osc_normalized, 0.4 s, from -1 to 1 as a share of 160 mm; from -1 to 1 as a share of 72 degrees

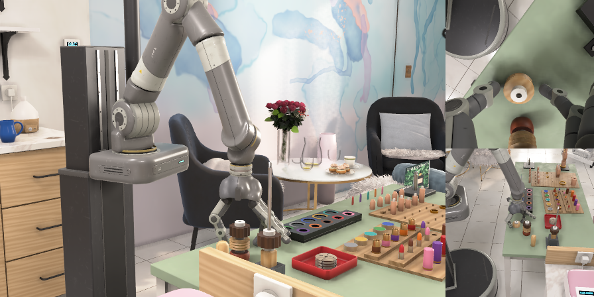R 455 -76 25, 0 0 -100, 95 32 0, 67, tips 0 -46 176, 30 122 159, 0 44 178, -30 125 157. Base. Camera 1032 -1301 501, -45 88 -17, 89 46 0

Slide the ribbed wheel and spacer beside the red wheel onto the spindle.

[0.000, -0.001, -0.003, 0.000, 0.000, 0.000, 0.41, 0.000, 0.079, -0.002, 0.000, 0.000, 0.000, 0.000, -0.075, 0.000, 0.000, 0.000, 0.000, 0.000, 0.000, 0.000]
